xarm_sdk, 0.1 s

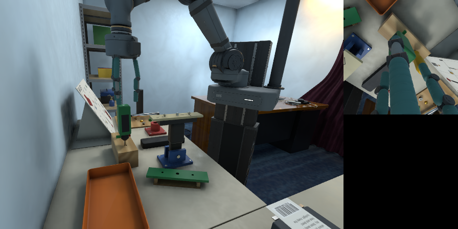R 542 -224 1050, 0 1 -100, 86 -51 0, 67. Base. Camera 908 242 1169, -78 -55 -28, -59 81 5
arm.set_servo_cartesian([541.6, -224.0, 1050.4, -179.9, -0.3, 59.4])
arm.set_gripper_position(443)
base.move(0.0, 0.0, 0.0)

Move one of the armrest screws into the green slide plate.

arm.set_servo_cartesian([525.5, -200.8, 1072.4, -179.9, -0.3, 51.4])
arm.set_gripper_position(198)
base.move(-0.1, 0.0, 0.0)
